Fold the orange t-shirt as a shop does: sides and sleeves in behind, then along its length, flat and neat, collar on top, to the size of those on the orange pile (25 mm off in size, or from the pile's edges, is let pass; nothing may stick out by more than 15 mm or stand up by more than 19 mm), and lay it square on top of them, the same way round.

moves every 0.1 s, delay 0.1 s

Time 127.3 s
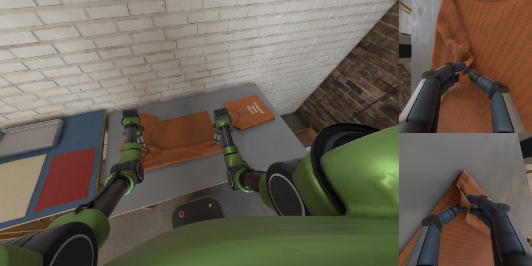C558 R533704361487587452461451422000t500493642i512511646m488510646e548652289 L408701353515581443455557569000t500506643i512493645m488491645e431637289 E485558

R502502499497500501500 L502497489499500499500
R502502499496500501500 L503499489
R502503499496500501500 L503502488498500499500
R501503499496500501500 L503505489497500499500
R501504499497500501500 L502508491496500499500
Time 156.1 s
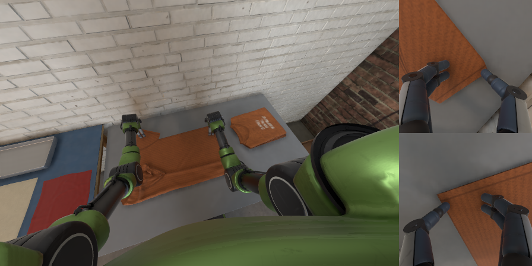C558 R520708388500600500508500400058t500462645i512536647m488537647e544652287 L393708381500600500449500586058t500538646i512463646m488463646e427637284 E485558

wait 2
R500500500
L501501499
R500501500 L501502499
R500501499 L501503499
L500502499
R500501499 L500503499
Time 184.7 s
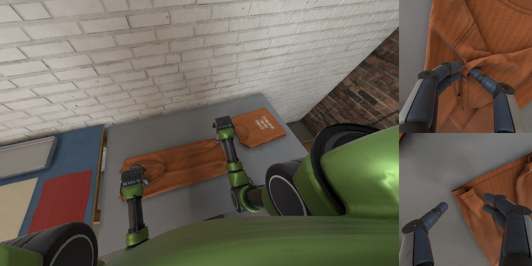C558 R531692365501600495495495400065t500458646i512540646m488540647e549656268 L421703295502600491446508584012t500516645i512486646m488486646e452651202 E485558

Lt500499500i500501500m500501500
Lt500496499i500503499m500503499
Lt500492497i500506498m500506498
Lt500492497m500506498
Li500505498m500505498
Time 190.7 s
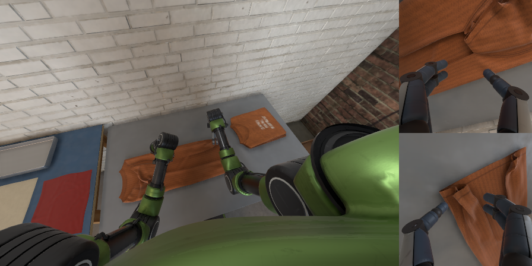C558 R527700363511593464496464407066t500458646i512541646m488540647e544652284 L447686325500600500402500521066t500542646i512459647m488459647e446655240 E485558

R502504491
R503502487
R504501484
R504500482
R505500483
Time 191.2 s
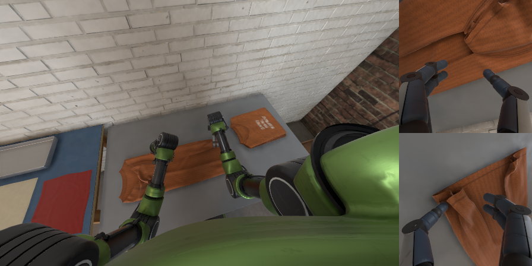C558 R528702359511593464496464407066t500458646i512541646m488540647e545653281 L447686325500600500402500521066t500542646i512459647m488459647e446655240 E485558

R505500484
R504500485
R504500485
R504499486
R504499487
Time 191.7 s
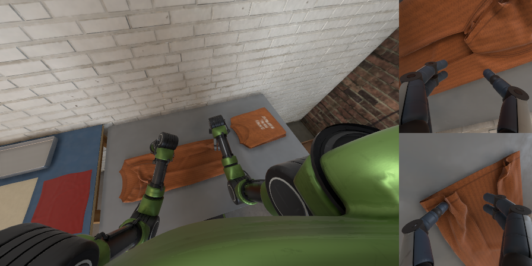C558 R529702354511593464496464407066t500458646i512541646m488540647e546655275 L447686325500600500402500521066t500542646i512459647m488459647e446655241 E485558

R503499489
R502499492
hold
R501500497
hold
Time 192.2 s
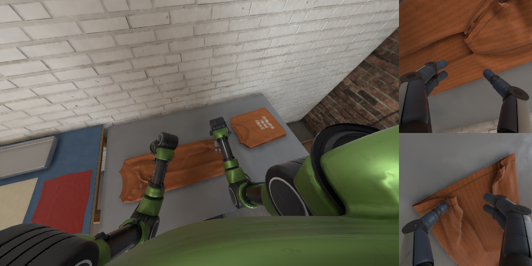C558 R530702350511593464496464407066t500458646i512541646m488540647e547655272 L447686325500600500402500521066t500542646i512459647m488459647e446655241 E485558

hold
hold
hold
R500499498
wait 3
R500499497
R500500495
R501500492
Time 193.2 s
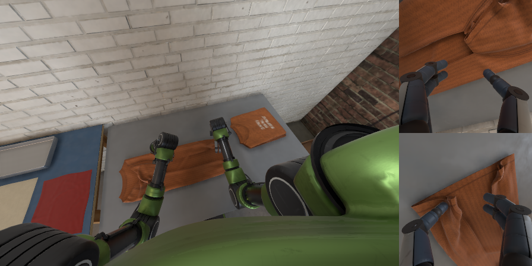C558 R531702350511593464496464407066t500458646i512541646m488540647e547655271 L447686325500600500402500521066t500542646i512459647m488459647e446655241 E485558

R502499489
R503499487
R503499485500501500500
R504499484
R504498484
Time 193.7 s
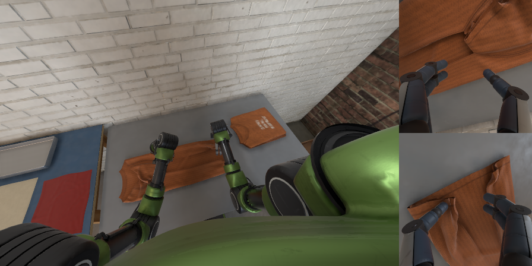C558 R531702346510593464496464407066t500458646i512541646m488540647e548656267 L447686325500600500402500521066t500542646i512459647m488459647e446655241 E485558

R505497483
R505495484
R505492487
R504489490
R503486493
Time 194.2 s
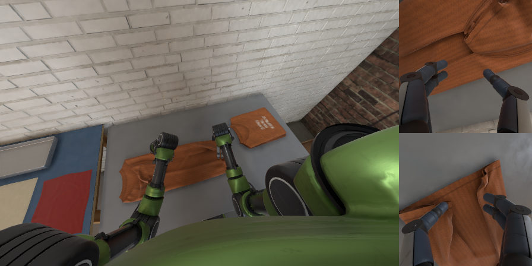C558 R533700340510593464495464407066t500458646i512541646m488540647e550656262 L447686325500600500402500521066t500542646i512459647m488459647e446655241 E485558

R502484495
R502485497503502500500
R502486499505504501500
R501488502508506501500
R500490505510508501500
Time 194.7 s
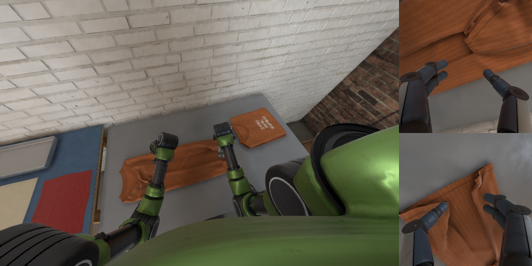C558 R534695339509594467493467406066t500458646i512541646m488540647e551656260 L447686325500600500402500521066t500542646i512459647m488459647e446655241 E485558

R499491509512508500500
R499492511512509500500
R499493513511508500500
R498495513510507501500
R498497512508506501500
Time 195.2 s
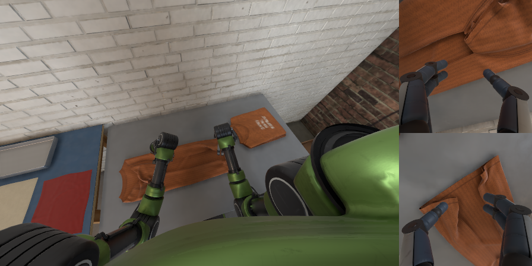C558 R534692343505598480482481403066t500458646i512541646m488540647e551656257 L447686325500600500402500521066t500542646i512459647m488459647e446655241 E485558

R498498509506504501500
R499498506504503500500
hold
hold
hold
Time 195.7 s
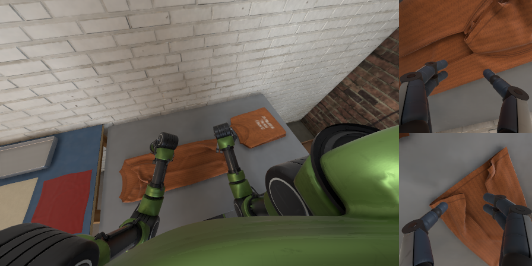C558 R533691347504599487478488403066t500458646i512541646m488540647e551656257 L447686325500600500402500521066t500542646i512459647m488459647e446655241 E485558

hold
R500497499 L500497499
R500491499e500491500 L500491499e500491501
R500482499e500482500 L500482500e500482501
R500474499e500474500 L500474500e500474501
R500471498e500471500 L500471499e500471501
R500474498e500473500 L500474499e500473500
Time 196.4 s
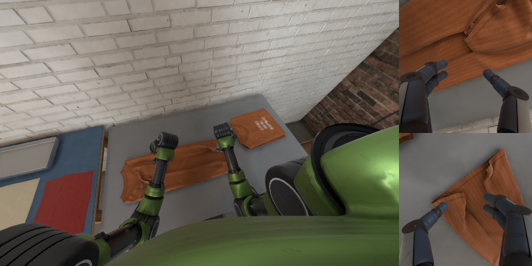C558 R530686346504599487477488403066t500458646i512541646m488540647e547651256 L444681325500600500403500522066t500542646i512459647m488459647e442650241 E485558

R500481499e500480500 L500481499e500480500
hold
hold
hold
R500499499
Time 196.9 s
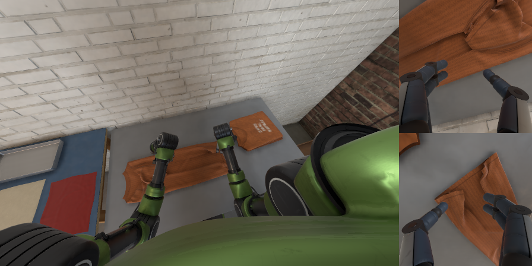C558 R536694343504599487477488404066t500458646i512541646m488540647e553658253 L450689322500600500403500522066t500542646i512459647m488459647e448658238 E485558

hold
hold
B500498500
B498489500
B494475501
L503499499 B491460502
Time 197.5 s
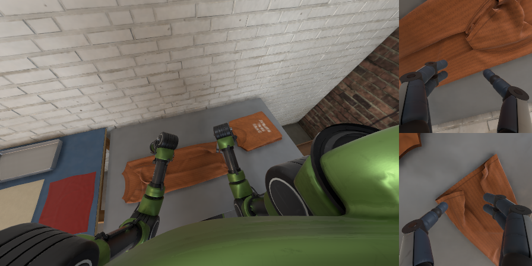C558 R538694343504599487477488404066t500458646i512541646m488540647e555658253 L452689322501600500403501522066t500542646i512459647m488459647e450658238 E485558

B489451502
B489448501
B490451501
B492461501
B494476501
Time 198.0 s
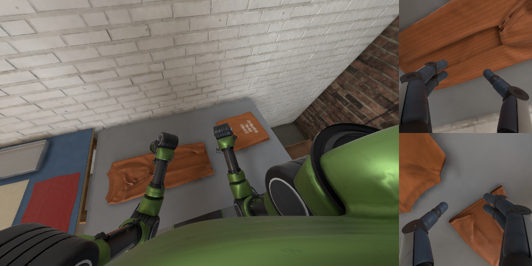C558 R537692346503599487477488403066t500458646i512541646m488540647e550656255 L450686325500600500403499522066t500542646i512459647m488459647e445655240 E485558

hold
hold
hold
hold
hold
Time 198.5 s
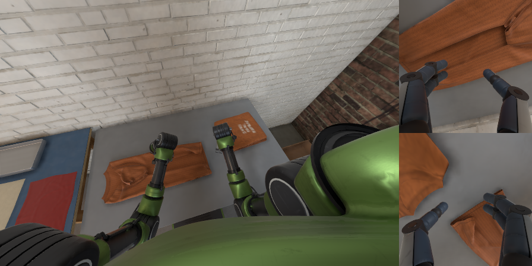C558 R535694347504599487477488403066t500458646i512541646m488540647e554658258 L449689326501600500402501522066t500542646i512459647m488459647e449658241 E485558

hold
hold
hold
hold
hold
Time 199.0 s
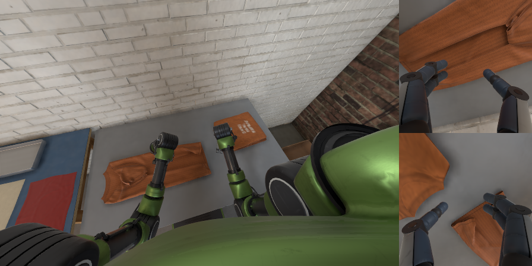C558 R535690346504599487477488404066t500458646i512541646m488540647e551654256 L448685325500600500403500522066t500542646i512459647m488459647e446654241 E485558

hold
hold
R501499503502508501500t500498500i500502500m500502500 L501500499503494498500t500502500i500498500m500498500
R501499507504515502500t500497500i500503500m500503500 L500500498507489497500t500503500i500497500m500497500
R501499511505521503500i500503500m500503500 L499501498509484495500
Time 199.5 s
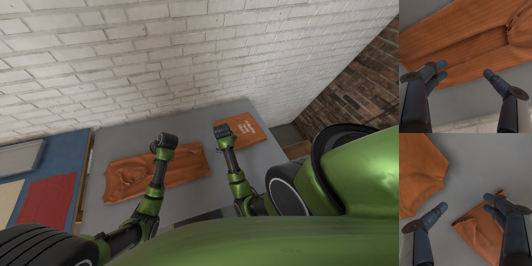C558 R535690346503599487473489404067t500457646i512541646m488541647e552654256 L449685325501600502402501520067t500543646i512458647m488458647e447654241 E485558

R501500512506524503500 L499501498510482495500
R501500512506525503500 L500501498511481494500
R501499513506525503500 L501501498511481494500
R500499513506525503500 L502502498511482494500
R499499512506525503500 L502501498511482494500
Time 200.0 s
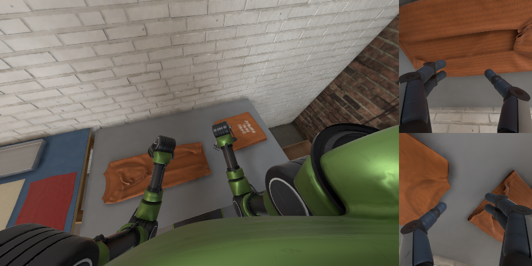C558 R535690351496600495445494417071t500455646i512543646m488543647e551654258 L449685325506598516400507496071t500545646i512457647m488456647e446654236 E485558

R499499511506525502500 L502502498511482494500
R499499512507525502500 L502502498511481494500
R499499512507525502500 L502502498511481494500
R498500512506525503500 L503502498510481494500
R498499511506525503500 L503502498510481494500
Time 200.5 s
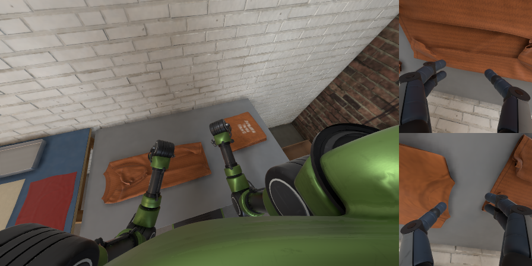C558 R535690357492600506420497440071t500455646i512543646m488543647e550654262 L450686325508594533405517473071t500545646i512456647m488456647e444654231 E485558

R498499511506525503500 L504502498510482494500
R497499511506525503500 L504502499511482494500
R497499511506526503500 L504502498511482495500
R497500511506526503500 L504502499511481494500
R497499511506525503500 L504502498511481494500
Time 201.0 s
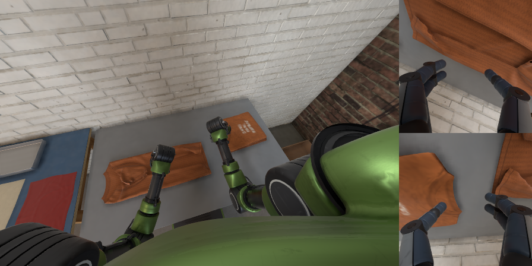C558 R534690362492598517405497470071t500455646i512543646m488543647e549654267 L451687326505588547416529454071t500545646i512456647m488456647e443654227 E485558

R497500511506524505500 L504502499509482492500
R497499511505524507500 L504502499507482490500
R497500512505523510500 L504502499505483488500
R496500512504523511500 L504502499504483486500
R495500513504523512500 L504502498503483486500
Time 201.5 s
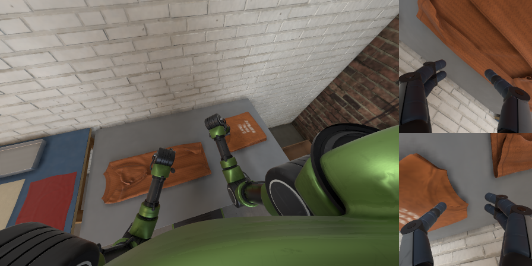C558 R532690367491596527401490502071t500455646i512543646m488543647e547653272 L453688326502582557434544439071t500545646i512456647m488456647e442654223 E485558

R494500513504522513500 L505502498503483485500
R494501513504522513500 L506502498503484485500
R494501513505522513500 L507502498504484485500
R493501513505523512500 L507502498504484485500
R492501512504523512500 L507502498504483485500
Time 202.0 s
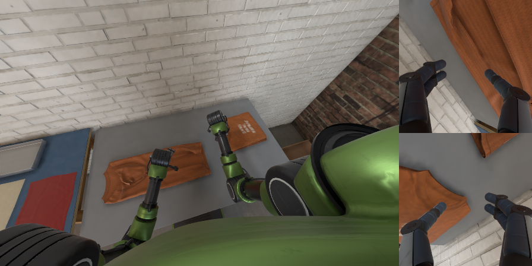C558 R530691372484592536409472530071t500455646i512543646m488543647e546653276 L455689326504579562459558429071t500545646i512456647m488456647e442654221 E485558

R492501511504522512500 L508502498503483485500
R491501511504522513500 L508502498503483485500
R492502510504522513500 L509502498503484485500
R492502509505522513500 L509502498504484485500
R492502507505522513500 L510503497504484485500
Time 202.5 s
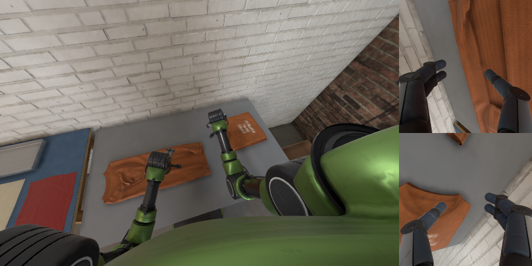C558 R527691377482587547428456554071t500455646i512543646m488543647e546652279 L458690325505575566489566426071t500545646i512456647m488456647e442653219 E485558

R492502505505522513500 L510503497504484484500
R492502503504523513500 L510503497503483484500
R492502502504523513500 L510503497503483485500
R492502500501522512500 L511503497501483485500
R492502499498522512500 L512504497499483485500
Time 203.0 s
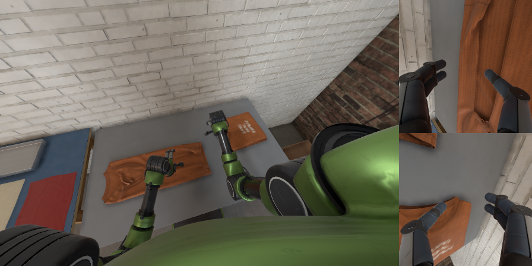C558 R523692380484580557456442569071t500455646i512543646m488543647e546652278 L462691325504571570519569430071t500545646i512456647m488456647e441653214 E485558

R491502497495522511500 L513504496496482485500
R490503497493522511500 L515504496494482485500
R489503496492521511500 L516504495493481485500
R488504495492521512500 L517504495493481485500
R488504494491521512500 L518505493493481485500
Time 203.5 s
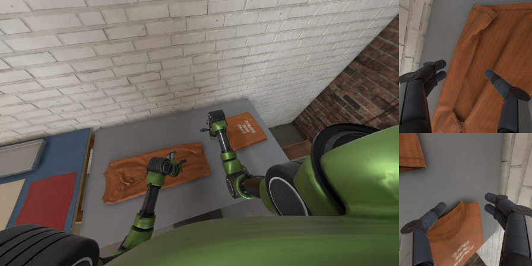C558 R520694379488582556487443581071t500455646i512543646m488543647e546652280 L467693324502574567549558435071t500545646i512456647m488456647e441653214 E485558

R487504493491522512500 L519505492493482485500
R486504494491522512500 L520506492492482485500
R485505493491522511500 L520506492492482485500
R485505493491521511500 L521506492492481484500
R485505492491521511500 L521506492493481484500
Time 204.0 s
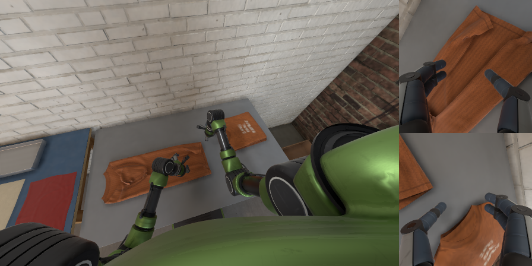C558 R514696377491587549521454586071t500455646i512543646m488543647e545651282 L475695321501581559574539445071t500545646i512456647m488456647e440653214 E485558

R485505492491521512500 L521507492493481485500
R485506492491522512500 L521507492493482485500
R486506492491522511500 L521507492492481486500
R486506492491522509500 L521506493491481488500
R486506492490521506500 L521506493489480490500
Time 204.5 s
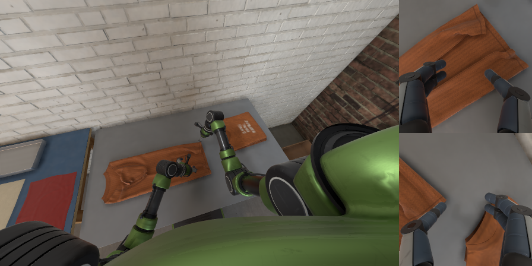C558 R509698374491591541551469580071t500455646i512543646m488543647e545651283 L483698318503586551592518464071t500545646i512456647m488456647e439653214 E485558

R486506492489521504500 L521506494488480493500
R486506491488522503500 L521507494487479494500
R485506490488522502500 L522507494486479495500
R485507489488522502500 L522507495486479495500
R486507488488521502500 L522507495485479495500
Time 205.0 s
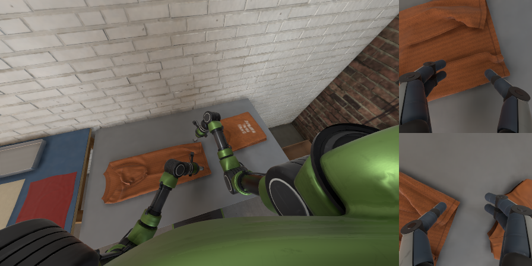C558 R503701371497596528574483565071t500455646i512543646m488543647e544651284 L491701315499593536599505490071t500545646i512456647m488456647e439653218 E485558

R486508487488521502500 L523508495485479495500
R486508487488521502500 L523508495485479496500
R486508486488522502500 L523508495485479496500
R486508486488522502500 L523508494486480496500
R486509486488522502500 L523508495486479495500
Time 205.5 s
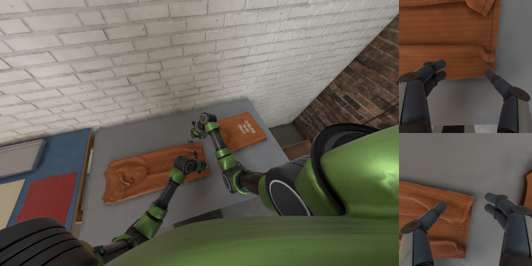C558 R498705366500599513590494542071t500455646i512543646m488543647e542650285 L500705313497599515598500518071t500545646i512456647m488456647e442654226 E485558

R487508486489520502500 L522508495486480495500
R490506489492515501500 L516505496490485496500
L509503497
hold
hold
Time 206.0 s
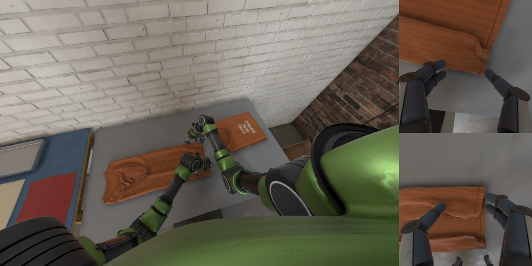C558 R494707361500600501598500522071t500455646i512543646m488543647e541650284 L506707312500600500592500538071t500545646i512456647m488456647e444654231 E485558

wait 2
R500501499 L500501499
R501503499 L500503499
R501506498 L500506499
R500508498 L500508499500501500500
R500511498500499500500 L500511499
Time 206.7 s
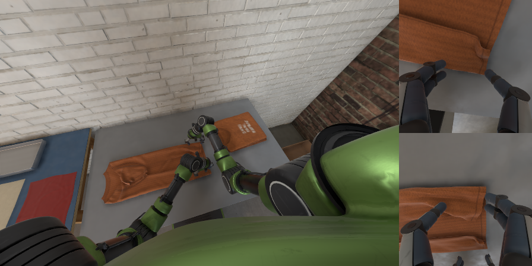C558 R494708361500600500598500522071t500455646i512543646m488543647e541650284 L507708311500600500592500538071t500545646i512456647m488456647e445654231 E485558

R500512497 L500512500
R500513497 L500514500
R500513497 L500513500500501500500
R500513497500499501500 L501513499
R500511498 L501511499
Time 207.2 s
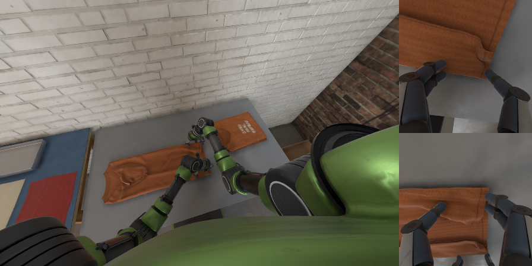C558 R494713361500600500597500523071t500455646i512543646m488543647e541650284 L507713312500600500593500537071t500545646i512456647m488456647e445654232 E485558

R501509498 L501509499
R500507498 L500507499
R500504499
hold
hold
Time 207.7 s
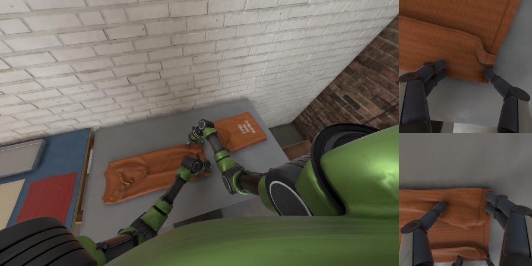C558 R494717360499600500597501523071t500455646i512543646m488543647e542650284 L507717312500600500593500537071t500545646i512456647m488456647e445654232 E485558

Ri500501500
L500500499
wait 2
R500501499i500501501 L500501499
hold
L500501499
hold
R500501499 L500501499
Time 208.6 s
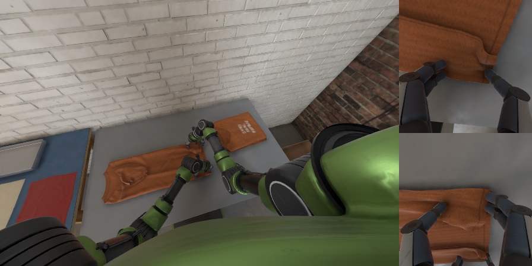C558 R494717360499600500597500523072t500455646i512544647m488543647e542650284 L507717312500600500593500537071t500545646i512456647m488456647e445654232 E485558

hold
L500501499
L500501499m500499499
R500501499i500500499
L500501499
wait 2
Rt500499500
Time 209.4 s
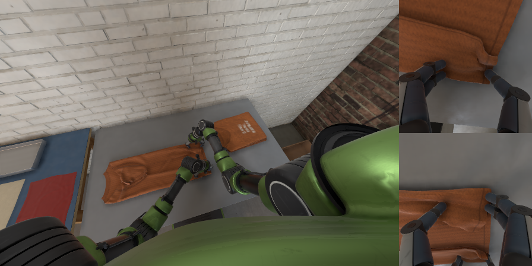C558 R494718360499600500597501523072t500455646i512544646m488543646e541650284 L507718312500600500593500537072t500545646i512456647m488456646e445654232 E485558

Rt500500499 Lt500497500i500502500m500502501
R499500499t500506499i500495500m500495500 L499501499t500494500i500504500m500505501
R498500498t500513499i500490500m500490500 L497501498t500488499i500509499m500510500
R497501498t500518498i500486499m500486499 L496501498t500483498i500514499m500514499
R496501498t500516498i500486499m500486498 L496501497t500484497i500514498m500514498
R495500498t500513498i500487499m500488498 L496500498t500487497i500513498m500513498
R495500498t500507499m500492499 L496500498t500493499i500509499m500509499
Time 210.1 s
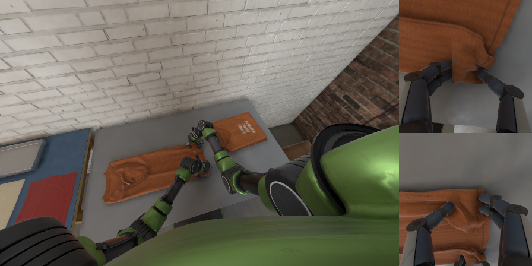C558 R493718360500600500597500523041t500473643i512531645m488530645e541650284 L506718311500600500593500537041t500528644i512469645m488470645e445654231 E485558

R495500498t500501500i500497500m500498500 L496500498t500499500i500503500m500503500
R496500498t500495502i500502501m500502501 L496501497t500505502i500498501m500498501
R496500498t500491503i500505502m500505502 L496501497t500508503i500495502m500494502
R496501498t500495503i500502502m500503502 L496500498t500505502i500497502m500497502
R495501498t500497501 L495501498t500504502m500498502
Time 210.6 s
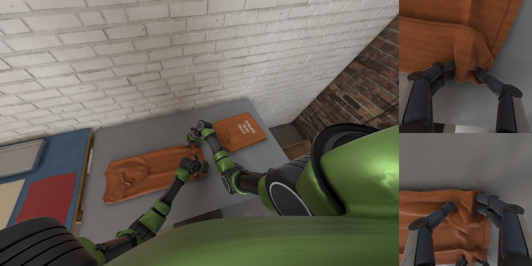C558 R491718360499600500597500523040t500471645i512528646m488528646e541650284 L504718311500600500593500537039t500528645i512472646m488472646e444654230 E485558

R495501498t500502500i500497500m500497500 L495501498t500499501i500502501m500502501
R495501498t500506498i500496499m500496499 L495502497t500494499i500503500m500503500
R496501498t500511497i500491498m500491498 L495502497t500487496i500508498m500507498
R496501498t500515495i500488497m500488497 L495501497t500482495i500512497m500511497
R496500498t500513497i500489498 L495501497i500511497m500510497
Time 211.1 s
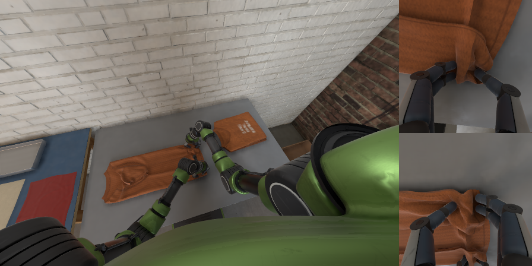C558 R489718359500600500597500523030t500477644i512524645m488524646e540650285 L502718310500600500593500537028t500522644i512477646m488477645e443654229 E485558

R495500498t500510497i500491498m500491498 L496500497t500490497i500509498m500509498
R495500498t500507499i500493499m500493499 L496500497t500493498i500507499m500507499
R496500498t500506499i500494499m500493499 L496500497i500506499m500506499
R496500498i500495499m500494499 L496501498t500495499i500505499m500505499
R496500498t500505499i500495500m500494499 L496501498i500505499m500505499
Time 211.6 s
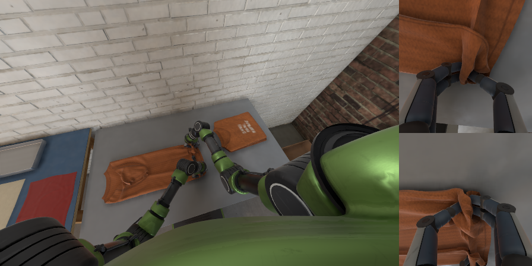C558 R488718359499600500597501523007t500490641i512513643m488514644e540650284 L501718309500600500593500537006t500510641i512488644m488487643e443654228 E485558

R496500499t500505499i500495500m500494499 L496501498t500495499
R497501499 Lt500495499i500505499m500505499
Rt500506499i500494499m500494499 Lt500494499m500505499
Rt500507498m500493498 Li500505499m500506499
Ri500494498 Lt500493498i500506499
Rt500508497i500493498m500492498 L500502499m500507498
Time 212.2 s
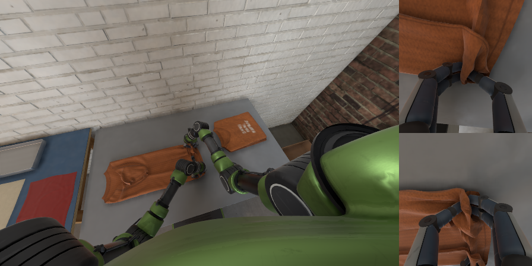C558 R486718359499600500597501523004t500491642i512511644m488512645e539650285 L500719309500600500593500537004t500509642i512489645m488488645e442654227 E485558

Lt500493497i500507498
Lt500492497m500508498
Rm500492497 L499501499
Ri500492498
Rt500508497 Li500507497
Rm500492497 L500501499
Rm500491497 Li500508497
Rt500509496
hold
R500501499i500492497 Lt500491497
hold
Lm500508497
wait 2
R499498499500500499500 L499498499
R498493498 L498494498
R497487498500500498500 L497487498500501499500
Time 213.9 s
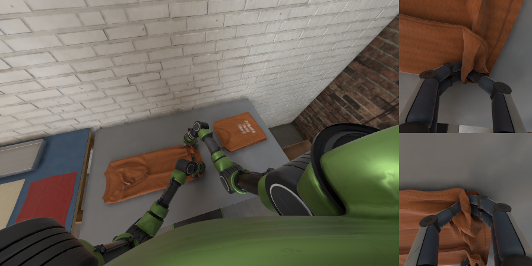C558 R486718359500600500597500523003t500491643i512511645m488511645e539650285 L499718309500600500593500537003t500509643i512489645m488488645e442654227 E485558

R496481498500500498500 L496481498501501498500t500491496
R494476497501500497500 L494476497501500498500
R492472497502501497500 L492472496502499497500
R489470496503501497500 L489470496503499497500
R487470495504502497500 L487470496504499497500
